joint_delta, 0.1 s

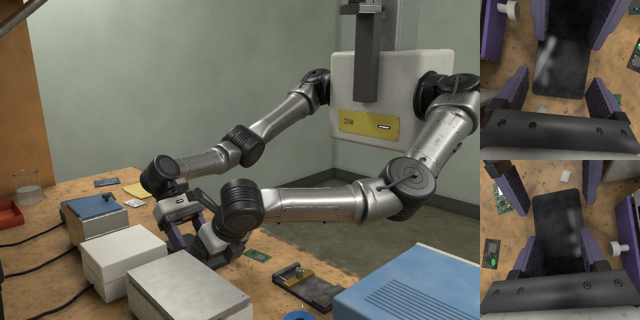R joints 64 -1 -31 36 70 -84 105, 697 -1 32, -4 70 -72, 100 6 0, 54. L joints 66 14 -54 50 -96 78 -62, 694 73 27, 3 -58 -81, -100 -5 0, 83. Torso joints 182. Base. Camera 1079 707 445, -57 -77 -28, -80 60 -4

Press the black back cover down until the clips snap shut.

R496520504561499470538540 L514513502534505518530500 B500500500
